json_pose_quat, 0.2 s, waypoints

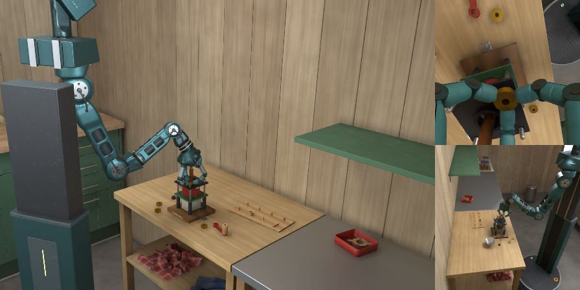R 348 -321 1008, 0 0 -100, -23 97 0, 21, tips 0 -22 136, 16 9 136, -14 8 136. Base. Camera -1236 -938 1766, 90 28 -33, 31 -95 2
{"arm": {"position": [0.348, -0.321, 1.008], "rotation": [0.001, -0.117, 0.993, 0.000], "gripper": 0.021, "thumb": [0.000, -0.022, 0.136], "index": [0.016, 0.009, 0.136], "middle": [-0.014, 0.008, 0.136]}, "base": [0.000, 0.000, 0.000]}

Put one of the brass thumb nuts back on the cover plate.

{"arm": {"position": [0.348, -0.321, 1.000], "gripper": 0.024, "thumb": [0.000, -0.024, 0.136], "index": [0.018, 0.010, 0.136], "middle": [-0.016, 0.009, 0.136]}}
